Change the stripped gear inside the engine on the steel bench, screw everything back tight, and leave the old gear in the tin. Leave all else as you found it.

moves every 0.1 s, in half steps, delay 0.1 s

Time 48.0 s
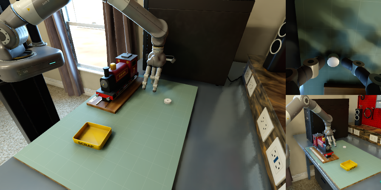C533 R522603450500600500460500408034t500470676i530609669m500527678r470611668e435486444

R500492500t500501500i500511491r500510492
R500480500i500507494
R500468500i500504497e492486492
R500464500r500501499
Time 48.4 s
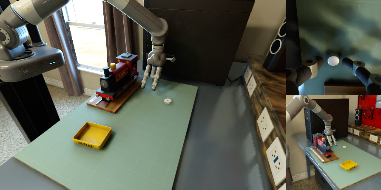C533 R522600450500600500460500408036t500469676i530623658m500528678r470624658e434484443

R500472498
hold
R500498500
hold
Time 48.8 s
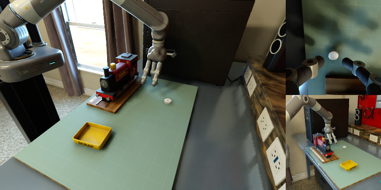C533 R522596450500600500460500408035t500469676i530625657m500528678r470624657e433483443

hold
Rt500497501i500498501m500503501r500499501
Rt500484505i500491507m500518504r500491507
Rt500460506i500479515m500537505r500479515
Rt500445500i500473517m500553500r500474517
